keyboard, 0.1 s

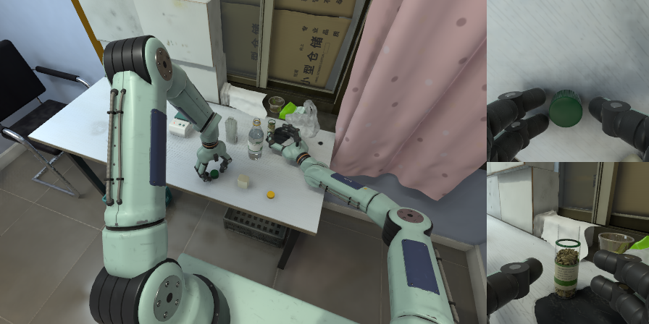R 159 786 794, -45 7 89, 89 0 45, 52, tips 0 -38 176, 15 36 178, -15 36 178. L -120 827 601, 0 100 0, 87 0 49, 43, tips 0 34 176, 15 -32 178, -15 -32 178. Camera 852, 0 78 62, 100 0 0

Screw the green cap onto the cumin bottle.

L> x3 thumb 0 -2 0 index 0 2 0 middle 0 2 0
